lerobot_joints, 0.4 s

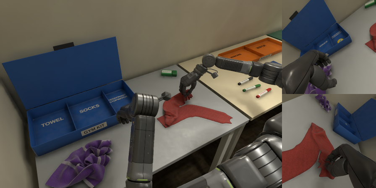R joints 85 20 -74 67 95 -64 -37, 601 -15 58, 0 0 -100, 22 98 0, 0, tips 17 45 121, 20 59 126, 4 56 125, -12 51 122, -28 53 109. L joints 30 70 9 123 66 -95 32, 435 404 192, 0 0 -100, -100 -9 0, 51, tips 15 -14 124, 21 -80 125, 4 -80 126, -12 -81 121, -28 -83 109. Torso joints 187. Base. Camera -42 607 777, 69 -35 -64, -47 -88 -3
{"right_j1.pos": 84.9, "right_j2.pos": 20.3, "right_j3.pos": -74.4, "right_j4.pos": 66.9, "right_j5.pos": 95.0, "right_j6.pos": -63.6, "right_j7.pos": -37.3, "right_grip.pos": 0, "right_thumb_x.pos": 16.7, "right_thumb_y.pos": 45.1, "right_thumb_z.pos": 121.5, "right_index_x.pos": 20.0, "right_index_y.pos": 59.4, "right_index_z.pos": 126.2, "right_middle_x.pos": 4.1, "right_middle_y.pos": 55.7, "right_middle_z.pos": 125.1, "right_ring_x.pos": -12.4, "right_ring_y.pos": 51.0, "right_ring_z.pos": 122.0, "right_little_x.pos": -28.0, "right_little_y.pos": 52.9, "right_little_z.pos": 108.9, "left_j1.pos": 29.7, "left_j2.pos": 69.8, "left_j3.pos": 8.7, "left_j4.pos": 122.6, "left_j5.pos": 66.4, "left_j6.pos": -94.6, "left_j7.pos": 31.5, "left_grip.pos": 54, "left_thumb_x.pos": 15.0, "left_thumb_y.pos": -13.7, "left_thumb_z.pos": 124.2, "left_index_x.pos": 20.9, "left_index_y.pos": -80.2, "left_index_z.pos": 125.5, "left_middle_x.pos": 3.9, "left_middle_y.pos": -80.1, "left_middle_z.pos": 125.6, "left_ring_x.pos": -12.3, "left_ring_y.pos": -80.8, "left_ring_z.pos": 121.3, "left_little_x.pos": -27.7, "left_little_y.pos": -83.0, "left_little_z.pos": 109.0, "t1.pos": 187.0, "forward.pos": 0.0, "left.pos": 0.0, "turn_left.pos": 0.0}

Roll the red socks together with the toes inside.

{"right_j1.pos": 86.5, "right_j2.pos": 22.2, "right_j3.pos": -75.7, "right_j4.pos": 72.0, "right_j5.pos": 93.4, "right_j6.pos": -61.8, "right_j7.pos": -29.8, "right_grip.pos": 0, "right_thumb_x.pos": 18.7, "right_thumb_y.pos": 67.1, "right_thumb_z.pos": 110.5, "right_index_x.pos": 19.9, "right_index_y.pos": 38.5, "right_index_z.pos": 118.2, "right_middle_x.pos": 4.4, "right_middle_y.pos": 48.0, "right_middle_z.pos": 121.3, "right_ring_x.pos": -12.4, "right_ring_y.pos": 49.9, "right_ring_z.pos": 122.0, "right_little_x.pos": -27.9, "right_little_y.pos": 53.2, "right_little_z.pos": 108.9, "left_j1.pos": 29.5, "left_j2.pos": 69.8, "left_j3.pos": 8.9, "left_j4.pos": 122.7, "left_j5.pos": 66.4, "left_j6.pos": -94.6, "left_j7.pos": 31.5, "left_grip.pos": 54, "left_thumb_x.pos": 15.1, "left_thumb_y.pos": -13.5, "left_thumb_z.pos": 124.2, "left_index_x.pos": 20.9, "left_index_y.pos": -80.4, "left_index_z.pos": 125.5, "left_middle_x.pos": 4.0, "left_middle_y.pos": -80.2, "left_middle_z.pos": 125.6, "left_ring_x.pos": -12.3, "left_ring_y.pos": -81.0, "left_ring_z.pos": 121.3, "left_little_x.pos": -27.7, "left_little_y.pos": -83.1, "left_little_z.pos": 109.0, "t1.pos": 187.5, "forward.pos": 0.0, "left.pos": 0.0, "turn_left.pos": 0.0}
